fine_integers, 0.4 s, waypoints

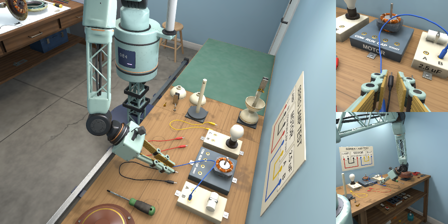R 711 549 37, -23 76 -60, 96 29 -1, 20. Base. Camera 1270 711 840, -71 -25 -66, -40 91 10
71141,54929,3699,-13839,-18509,-6814,2008,0,0,0

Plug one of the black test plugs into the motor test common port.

71076,55068,2839,-13962,-18520,-6777,2009,-46,3,1
